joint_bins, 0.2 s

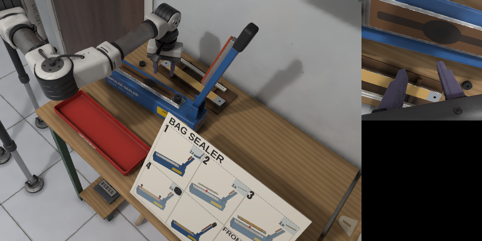R joints 24 93 -87 107 -86 92 -34, 662 239 916, 0 1 -100, -89 -45 0, 46. Torso joints 624. Base. Camera 1092 -437 1725, -26 53 -81, 83 55 9

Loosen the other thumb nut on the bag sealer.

134 133 131 104 133 132 149 106 128 128 128 128
